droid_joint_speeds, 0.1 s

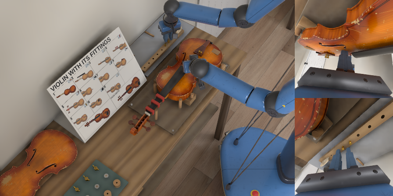R joints 20 22 66 -6 -82 48, 547 -410 891, 6 -13 -99, 92 39 0, 18. L joints -35 12 80 36 -62 -55, 456 -193 956, 11 -71 -70, 99 15 0, 0. Torso joints 820. Base. Camera 614 979 2378, 2 -57 -82, -100 0 -2

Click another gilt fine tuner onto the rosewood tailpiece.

[0.01, 0.03, -0.12, 0.02, 0.07, -0.01, 0.80, 0.00, 0.01, -0.01, 0.00, 0.00, 0.00, 1.00, 0.000, 0.000, 0.000, 0.00]
